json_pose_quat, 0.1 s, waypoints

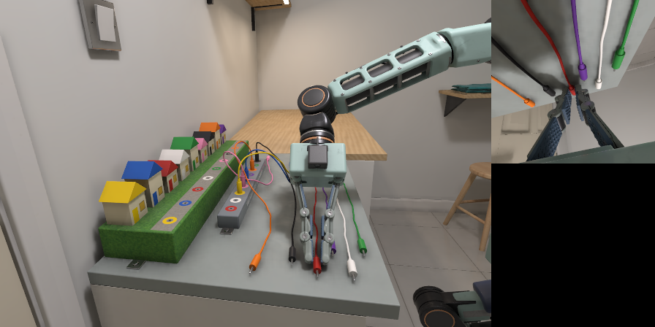R 544 253 23, 0 71 -71, -100 0 0, 11. Base. Camera 559 659 303, 21 -93 -31, -98 -21 -5
{"arm": {"position": [0.544, 0.253, 0.023], "rotation": [0.270, -0.652, 0.655, 0.270], "gripper": 0.011}, "base": [0.000, 0.000, 0.000]}

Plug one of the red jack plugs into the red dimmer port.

{"arm": {"position": [0.558, 0.242, 0.080], "rotation": [0.256, -0.704, 0.652, 0.119], "gripper": 0.000}}
